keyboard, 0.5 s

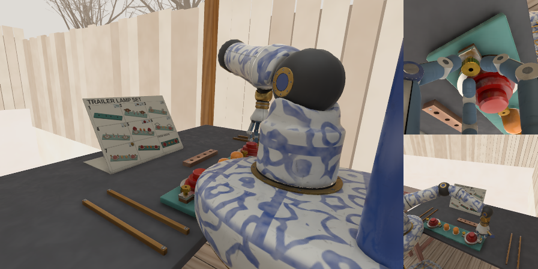R 260 250 938, -6 99 -8, -5 -9 -99, 28, tips 0 -21 145, 17 12 145, -21 10 146. Base. Camera 319, 1 23 97, 100 -3 0

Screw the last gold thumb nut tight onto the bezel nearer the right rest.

> r5 i4 q62 j5 z4 thumb 0 -1 1 index 2 0 0 middle 0 1 0
